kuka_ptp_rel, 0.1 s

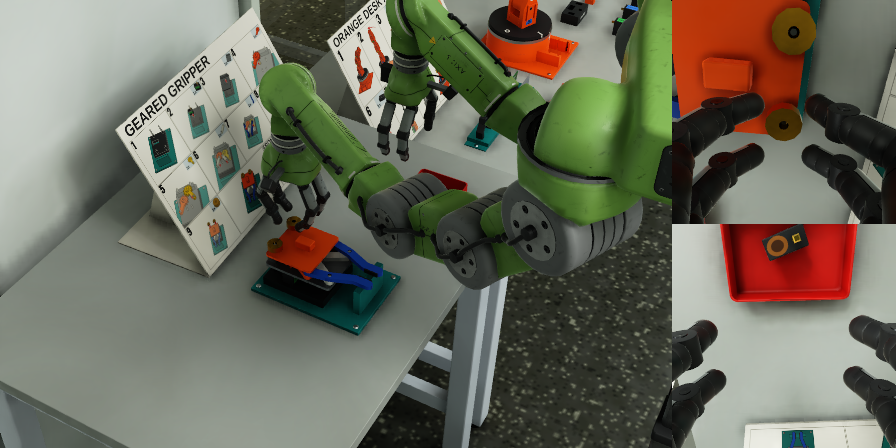R joints 13 -6 62 60 112 157 9, 502 -296 991, 0 0 -100, 0 100 0, 80, tips 18 -48 147, 18 48 147, -18 48 147, -18 -48 147. L joints -26 42 10 51 133 129 -17, 596 -57 952, 0 0 -100, 100 5 0, 24, tips 18 20 147, 18 -20 147, -18 -21 146, -18 20 146. Torso joints 786. Base. Camera -109 1068 2130, 36 -65 -67, -88 -48 0

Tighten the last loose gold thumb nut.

R: GRIP(80.3)
L: PTP_REL {A1 0.03, A2 0.42, A3 -1.09, A4 0.67, A5 0.04, A6 0.02, A7 12.75}
L: GRIP(15.8)
L: SET_thumb({thumb_x 0.0, thumb_y -3.5, thumb_z 0.0})
L: SET_index({index_x 0.0, index_y 3.6, index_z -0.9})
L: SET_middle({middle_x 0.0, middle_y 2.3, middle_z 0.0})
L: SET_ring({ring_x 0.0, ring_y -2.7, ring_z 0.1})
